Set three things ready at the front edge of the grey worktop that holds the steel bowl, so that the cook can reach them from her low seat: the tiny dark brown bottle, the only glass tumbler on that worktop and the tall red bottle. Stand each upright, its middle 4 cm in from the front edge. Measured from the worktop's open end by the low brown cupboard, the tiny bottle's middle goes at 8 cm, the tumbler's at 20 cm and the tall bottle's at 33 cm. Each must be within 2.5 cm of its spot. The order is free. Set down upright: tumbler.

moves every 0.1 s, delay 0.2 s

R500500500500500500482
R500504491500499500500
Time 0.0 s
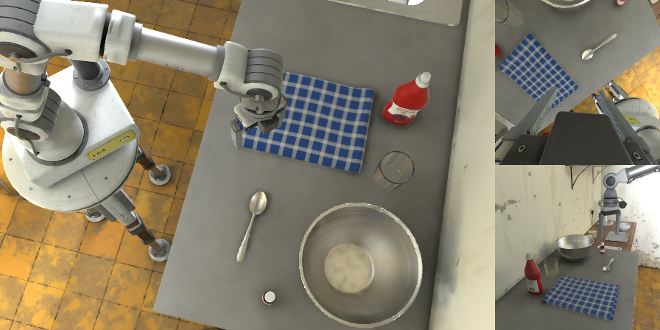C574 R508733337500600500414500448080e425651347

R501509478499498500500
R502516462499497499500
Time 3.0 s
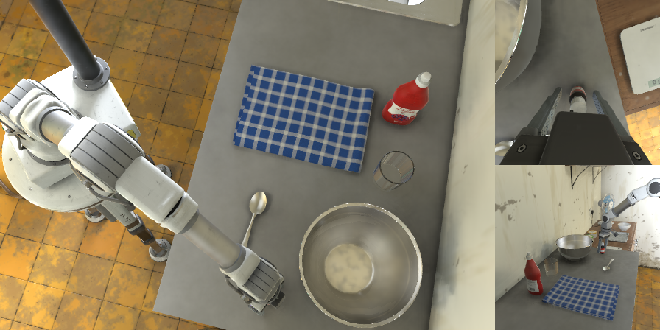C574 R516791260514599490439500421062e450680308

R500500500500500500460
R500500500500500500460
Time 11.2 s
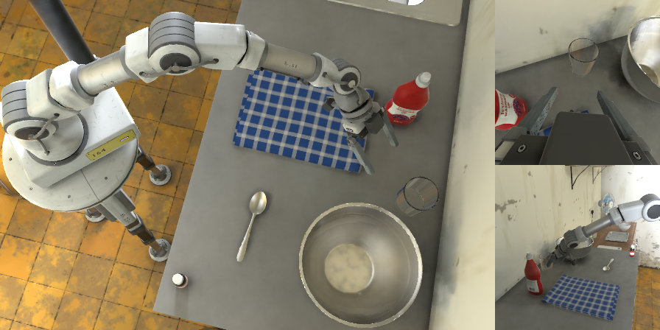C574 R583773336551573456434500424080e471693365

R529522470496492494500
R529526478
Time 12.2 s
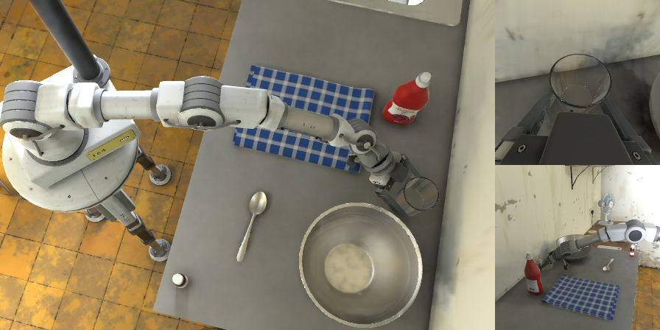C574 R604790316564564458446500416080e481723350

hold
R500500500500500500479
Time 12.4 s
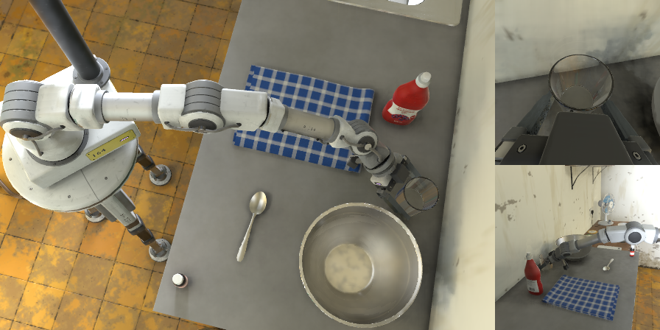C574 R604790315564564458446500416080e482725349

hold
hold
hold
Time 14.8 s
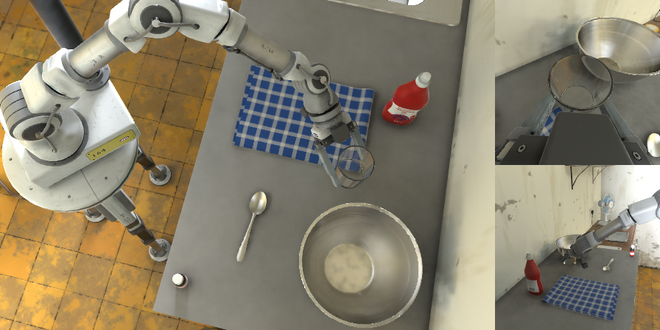C574 R560771327541564435415501447073e462686381

R439497480499520501500
R440499479500519500500
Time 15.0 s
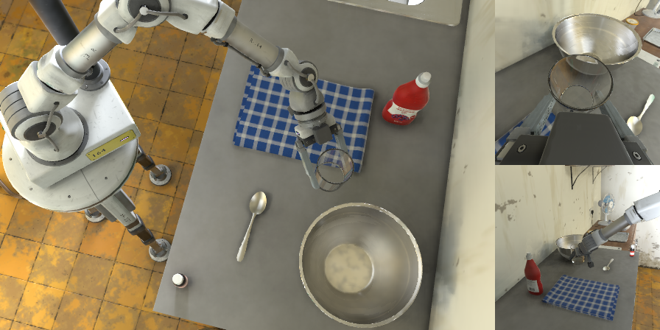C574 R548770324532564431409501458073e458682384

R440501477500519500500
R440502478500519500500e490488497
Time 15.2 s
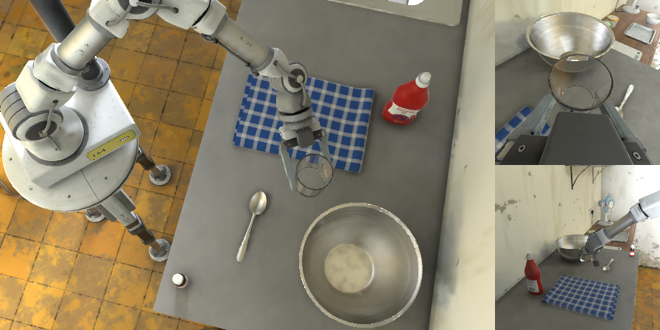C574 R537769320523564427404500471073e455679385

R440505477500520501500
R441506478500520501500
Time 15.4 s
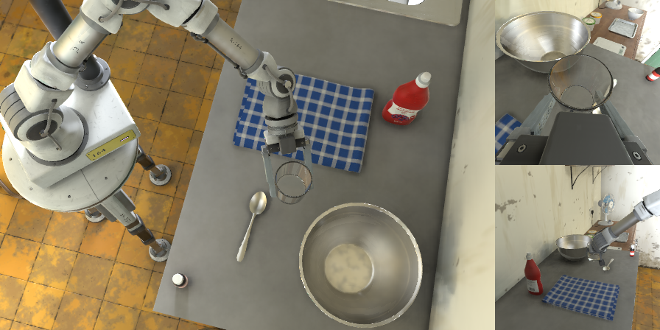C574 R525769316514564425402501483073e452676386

R442509478500520501500
R442512479499520500500
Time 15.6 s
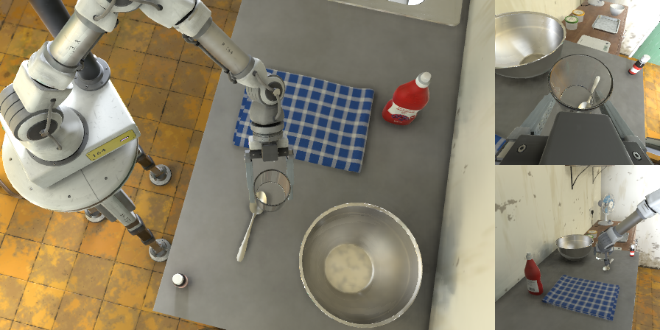C574 R513770311504565424400501496073e450674385

R443515479499519500500
R444518481500519500500
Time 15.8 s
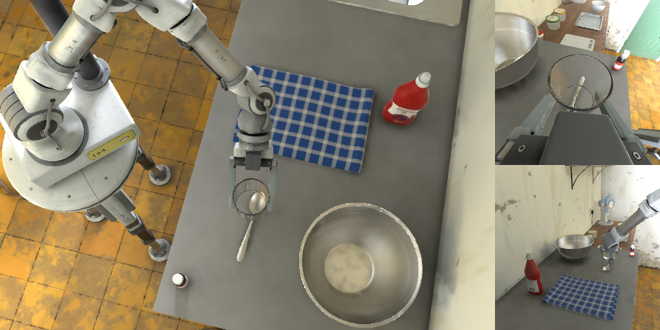C574 R502772307493565424400500509073e450673384

R448522484500518501500
R453525486500516501500
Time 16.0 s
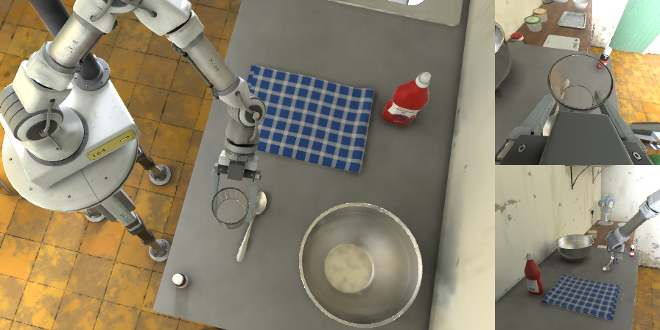C574 R491775303483564425402501522073e451674384

R466526491500512500500
R478524495500508500500
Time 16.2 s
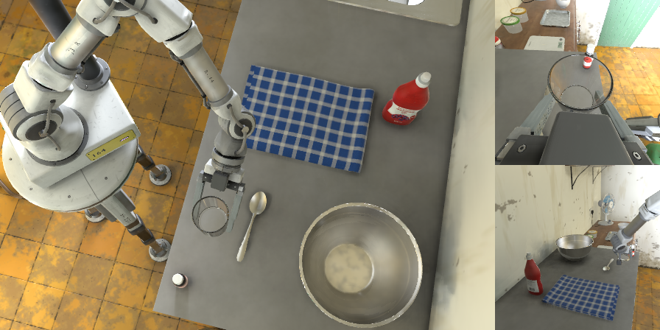C574 R480779299474564428406501534073e453675382

R491519498
R497514500
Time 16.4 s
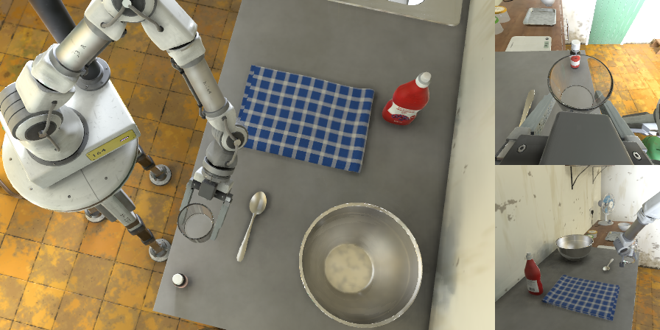C574 R472785297467564431410500543073e456678382

R500507500
hold
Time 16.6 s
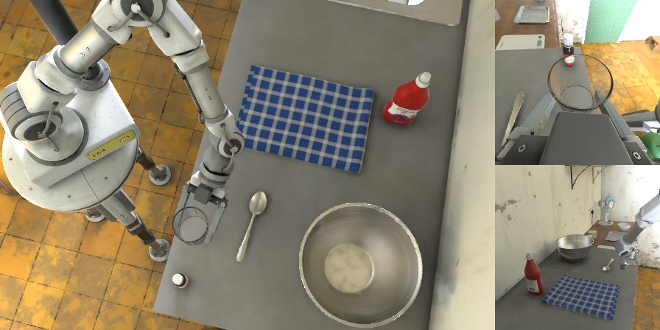C574 R470789297465564432411500546073e459681382

hold
R500499500
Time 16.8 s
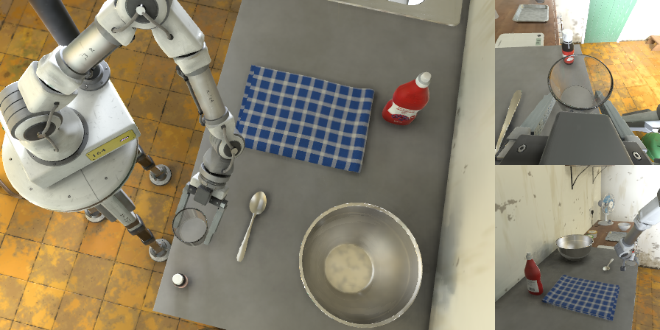C574 R470790297465564431411500546073e460683382

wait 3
R500500500500500500510
hold
hold
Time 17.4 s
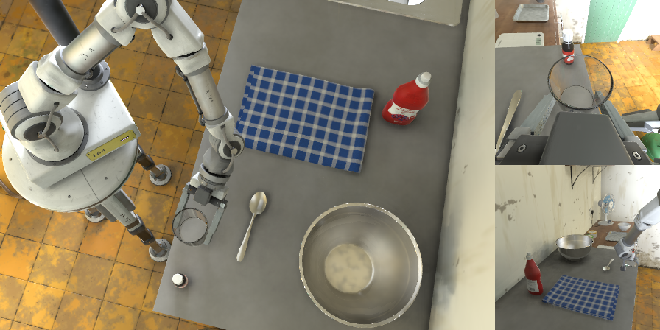C574 R470790297465564432411500546073e459682382

hold
hold
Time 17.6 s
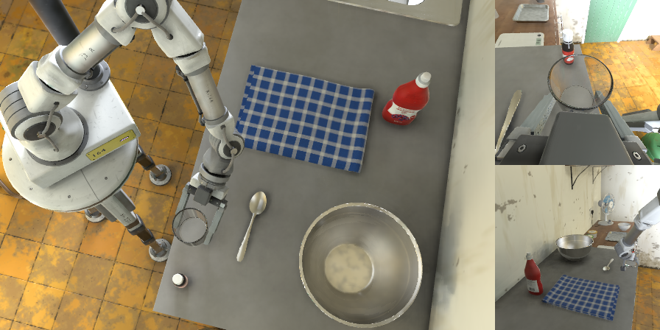C574 R470790297465564432411500546074e459683382

hold
R502497504
R507489513
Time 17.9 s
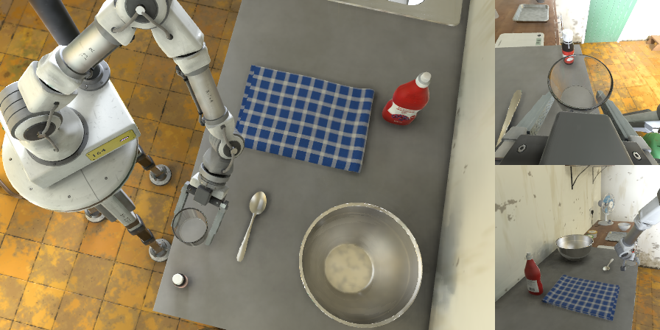C574 R470790297465564432411500546080e459683382

R514480523500499500500
R520471532500496500500
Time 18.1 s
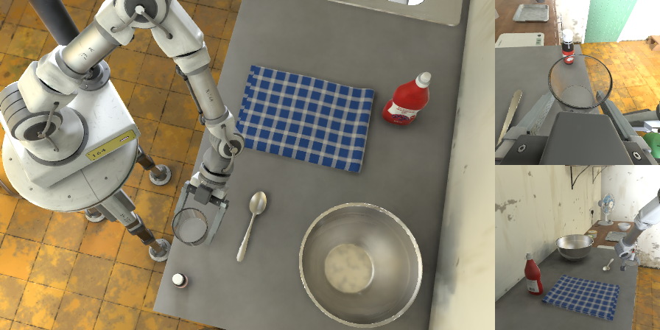C574 R470790297465564432411500546080e459682382

R527467535500492500500
R534467534500486500500
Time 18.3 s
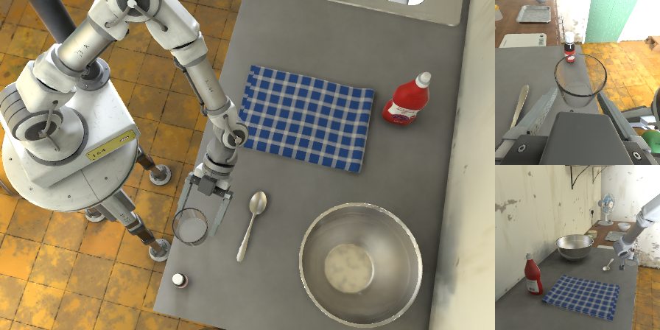C574 R473785303466564431411500545080e456680383

R540472530500482500500
R543476528500480500500
